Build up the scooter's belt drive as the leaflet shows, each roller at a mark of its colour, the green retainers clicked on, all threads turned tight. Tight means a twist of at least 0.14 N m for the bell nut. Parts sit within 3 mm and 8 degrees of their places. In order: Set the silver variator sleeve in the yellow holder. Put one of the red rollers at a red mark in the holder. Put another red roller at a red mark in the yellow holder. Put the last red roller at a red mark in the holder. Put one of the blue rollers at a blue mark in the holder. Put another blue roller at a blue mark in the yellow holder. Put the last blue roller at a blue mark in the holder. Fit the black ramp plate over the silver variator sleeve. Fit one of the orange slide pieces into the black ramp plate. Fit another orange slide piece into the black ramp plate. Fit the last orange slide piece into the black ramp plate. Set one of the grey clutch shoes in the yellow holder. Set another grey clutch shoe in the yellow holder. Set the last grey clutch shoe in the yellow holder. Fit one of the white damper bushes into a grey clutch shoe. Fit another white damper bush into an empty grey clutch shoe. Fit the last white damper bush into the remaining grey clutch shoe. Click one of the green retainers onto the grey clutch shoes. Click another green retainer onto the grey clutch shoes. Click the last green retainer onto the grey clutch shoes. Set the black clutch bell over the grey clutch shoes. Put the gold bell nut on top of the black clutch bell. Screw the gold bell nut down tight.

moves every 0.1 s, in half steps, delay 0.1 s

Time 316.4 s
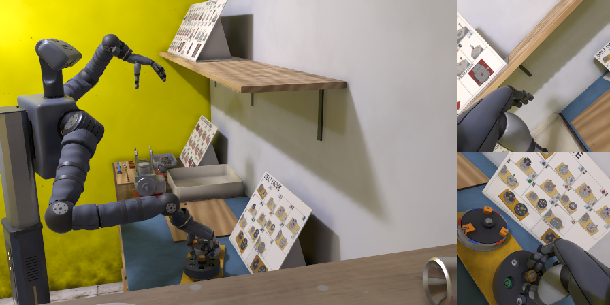C514 R475676611500600499587501549026t515526624i524567625m506567625r490541566l478540558e380623572 L415552760523597510404525487096t515512623i521394624m504394625r487393622l472396602e337552807

R500500500502406500500t500501500m500499500l501499502e558462481
R502498502502430500500t500505500i500497500m500495500
R502498502502468498500m500495500
Rt500504500i500497501m500495500
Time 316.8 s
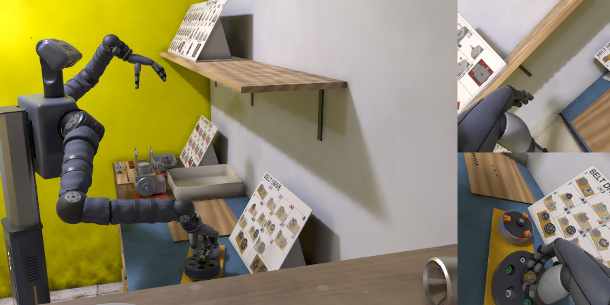C514 R476676611500600500553500585020t515529624i524565625m506564626r490541566l479539560e389618570 L416553761523597510404524487096t515512623i521394624m504394625r487393622l472396602e337552807

Rt500499500i500496501m500495500
Ri500495500m500495500
Ri500493500m500499500
Ri500494500m500500499
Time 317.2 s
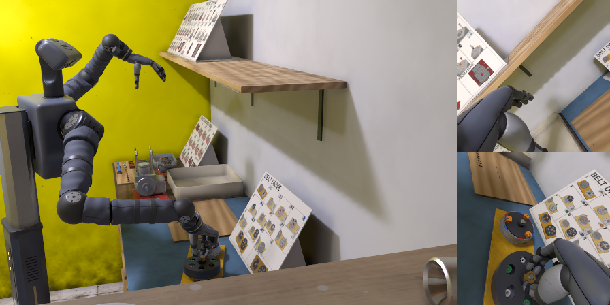C514 R475676611501600500553499585017t515528624i524559626m506560626r490541566l479539560e389618570 L416553761523597510404524487096t515512623i521394624m504394625r487393622l472396602e337552807

Ri500494500
Rt500502499i499498499m500498499
Rt501509498i499496498m500495498r500500499l500500499
Rt501512497i498495497m500493498r500500497l500500497
Ri499494498l501500497
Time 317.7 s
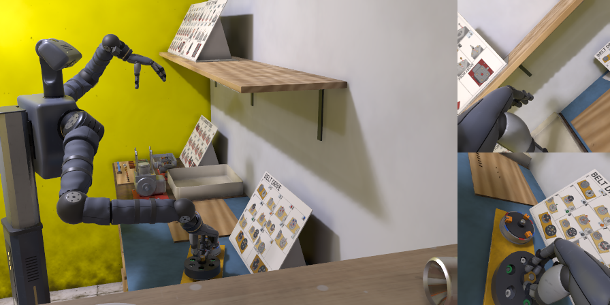C514 R475676611500600500553499585013t515530624i524556625m507560625r490541566l479539559e389618570 L416553761523597510404524487096t515512623i521394624m504394625r487393622l472396602e337552807

R500498500500516500500t501513496i499493497m499492497r500500497
R500500500500542500500t501515496i498492497m499491496r500500497l501501497
R500500500500558500500
R500498498500562500500t503515496r500500497l500500498
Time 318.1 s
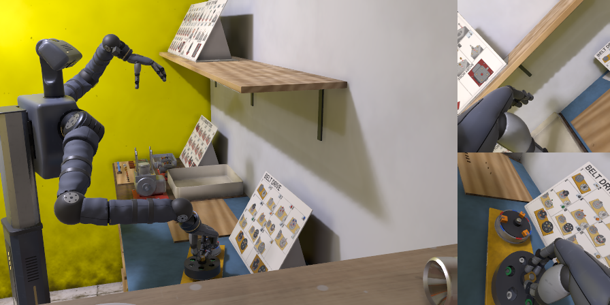C514 R475676611500600500569500572012t514531624i524555625m506560625r490540562l480539555e384619570 L416553761523597510404524487096t515512623i521394624m504394625r487393622l472396602e337552807

R500500498500564500500i499493498r500500497l500500498
R500500498500564500500t505517495i499492497m499488495l500500498
R500500498500564500500t506519494i498491497m499487494r500501497l500501498
R500500500500564500500t508521493i497491496m499486494
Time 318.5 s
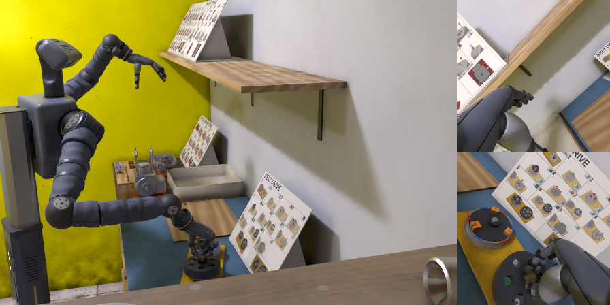C514 R475676611500600500594500533011t511532624i525554625m506561626r491540559l479540553e378627575 L416553761523597510404524487096t515512623i521394624m504394625r487393622l472396602e337552807

R502498500500548500500i497491496l500501499
R502498498500524500500t510520493m500485493r499501499
Rl500501499
hold
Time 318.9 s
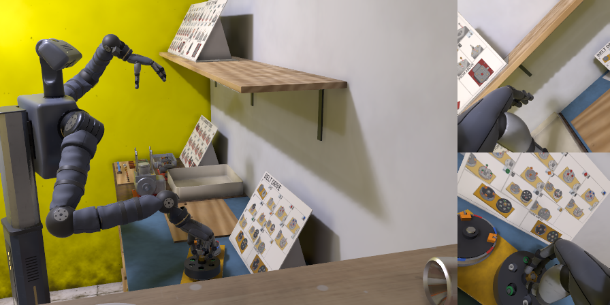C514 R475676612500600501600500505010t510532624i524553624m506561626r490542557l479541552e376633580 L416553761523597510404524487096t515512623i521394624m504394625r487393622l472396602e337552807

Rt510520493i498493497m499485493r500501499
Rt500508498i499497499m499493497
Rt492497500i500501500m500501500r500499500
Rt492495500i500502500m500502500r500499501
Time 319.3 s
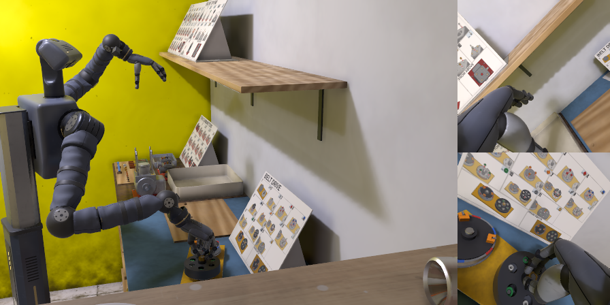C514 R476676612500600501600500505008t518534623i524553624m506561626r490542556l478541551e376633580 L416553761523597510404524487096t515512623i521394624m504394625r487393622l472396602e337552807

Rt493495500i500503500m500503500
Rt497495500i500504500m500503500
Rt500494500i500510500m500505500r500500502l500499501
Rt502496501i499512500r500499504l500498505
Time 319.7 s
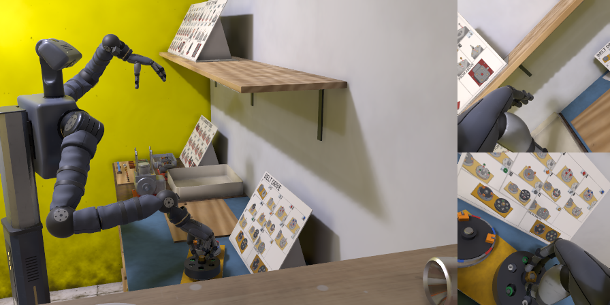C514 R475676611500600500600500505019t511527624i525558625m506565626r490541557l478541551e376633580 L416553761523597510404524487096t515512623i521394624m504394625r487393622l472396602e337552807

Rt503500501i499509501m500502500l500499504
Ri499503501r500499506l500499503
Rt502502500m500499499l500500502
R500500500500480500500r500500504
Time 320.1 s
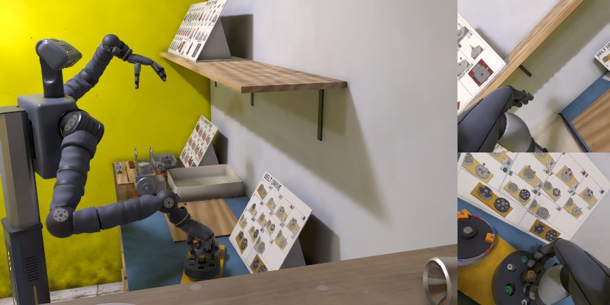C514 R475676611500600500600500505027t514526624i524568626m506568626r490540563l478540555e376633580 L416553761523597510404524487096t515512623i521394624m504394625r487393622l472396602e337552807

R498500500498452500500t501500500l501500502
R498500500498434500500
R500500500500430500500t501501500i500498500r500500501l501499503e530434456
R502500498502450500500t500505500i500494500m500496500
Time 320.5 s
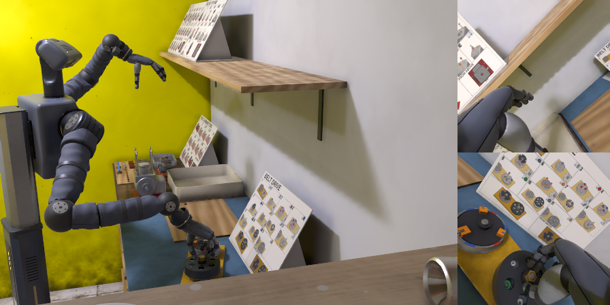C514 R475676611500600499591500541026t515526624i524567626m506567625r490540565l479539558e381620571 L416553761523597510404524487096t515512623i521394624m504394625r487393622l472396602e337552807

R500498500502478500500t500505500i500494500
Rt500505500i500493499m500496500
Rt500499500i500493499m500495500
R500500500i500494500
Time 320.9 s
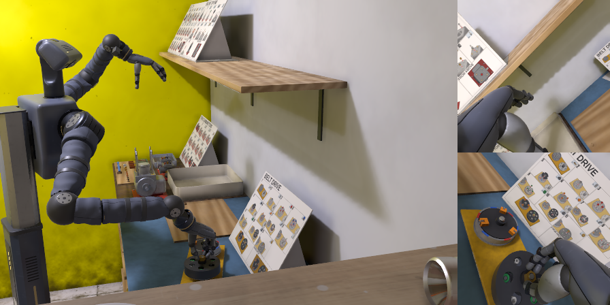C514 R475676611500600500583500555016t515530625i524560625m506563625r490540566l479539560e382618570 L416553761523597510404524487096t515512623i521394624m504394625r487393622l472396602e337552807

Rm500501500
Ri500495500m500501500
Rt500502500i500495500m500499500
Rt501509498i499496498m500495499r500500499l500501499
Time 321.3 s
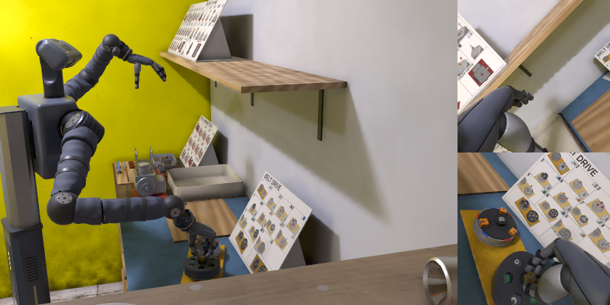C514 R476676611500600500583500555016t515528625i524556626m506562625r490540566l479539560e382618570 L416553761523597510404524487096t515512623i521394624m504394625r487393622l472396602e337552807

Rt501513497i498494497m500493498r500500497l500500497
R498502500500516500500t501513497i498494497l501500497
R500500500500542500500t501514496i498492497m499492497r500500497l501500497
R500500500500558500500t502515495i498492497m499491496r500500497l501501497
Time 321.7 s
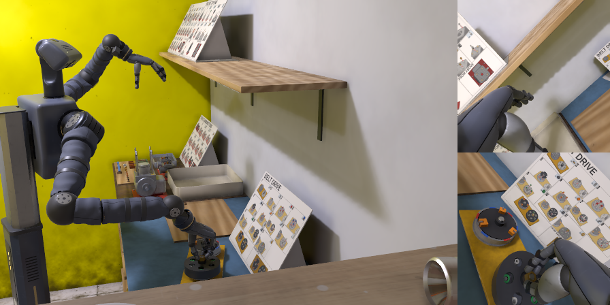C514 R475676611500600500588500547012t514531624i524555625m507561626r490540563l479539557e380621571 L416553761523597510404524487096t515512623i521394624m504394625r487393622l472396602e337552807

R500500498500564500500t504515495r500500497
R502500498500564500500t506517495i498492497m499488495r500500497l500500498
R502500498498564500500t508519494i498491496m499487494r500500497l500500498
R502500496498564500500t510521492m499486493l500500498
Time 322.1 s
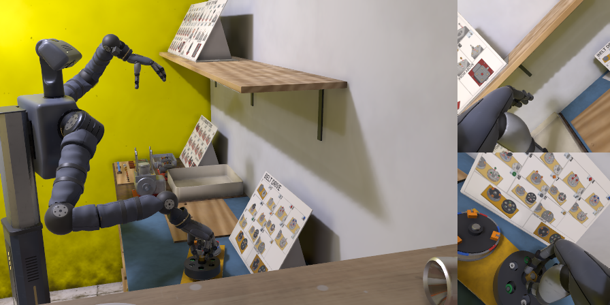C514 R475676612500600501600500502010t510532624i524552625m506562626r490540560l479540554e377634581 L415553761523597510404524487096t515512623i521394624m504394625r487393622l472396602e337552807

R502500494498564500500t505519493i498493497m500485493r500501498l500501498
R500498494500548500500t502519493m500484492
R500498492500522502500i498497499r499501499l500501499
hold
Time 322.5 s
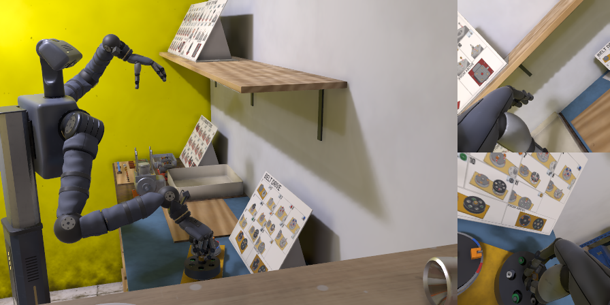C514 R476676612501600501593500464005t514535623i523548623m507562626r491541558l479540552e379642590 L416553761523597510404524487096t515512623i521394624m504394625r487393622l472396602e337552807

Rt505519493i499499500m498482492r500501499l500501499
R498498492498500500500m498483492r500501499
Rt502509498m499492497
Rt500499500i500500499m501500500r500499501l500499501
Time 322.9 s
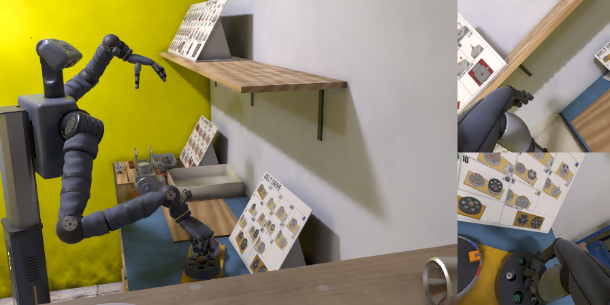C514 R476676612500600500593500464006t514534623i523548624m506563626r490542557l478542551e379642590 L416553761523597510404524487096t515512623i521394624m504394625r487393622l472396602e337552807

Rt500498500i500502500m501501500r500499501
Rt500497500i500503500m501502500
Rt500496500i500504500m500503499
Rt501494500i501514501m500506499r500500502l501500502
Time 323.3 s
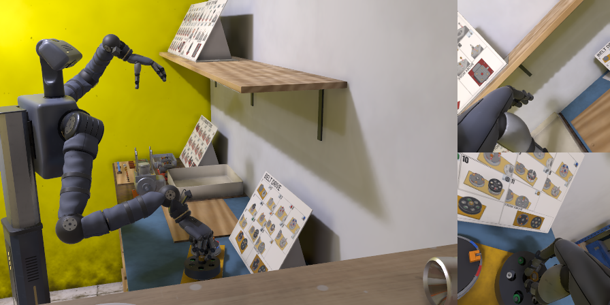C514 R476676612500600500593500464012t513531624i523550623m508566626r490541558l478541552e379642590 L416553761523597510404524487096t515512623i521394624m504394625r487393622l472396602e337552807

Ri501519501m499505499l500500503
Rt501497501i500520502m499501500r500500504l500499503
Ri500509501m499498500l500499505
Ri500500501
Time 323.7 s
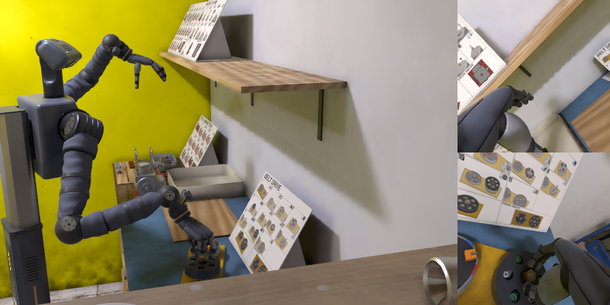C514 R475676611500600500593500463029t514526624i524571625m506569625r490540561l478540556e379642589 L416552760523597510404524487096t515512623i521394624m504394625r487393622l472396602e337552807

R500500504500478500500t501500500r500500502l501499504
R500500502500444500500i500497500m500499500r500500502l501500502
R500500498500422500500r500500502
R498500498500416500500r500500502
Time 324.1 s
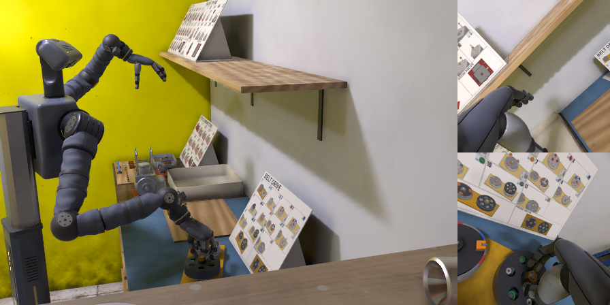C514 R475676611500600499600500498026t515526624i524568625m506567625r490540564l479539559e377634581 L416553761523597510404524487096t515512623i521394624m504394625r487393622l472396602e337552807

R498498498502416500500r500500502
R500498500502418500500t500501500m500499500
R502498500502438498500t500505500i500496500m500495500
hold
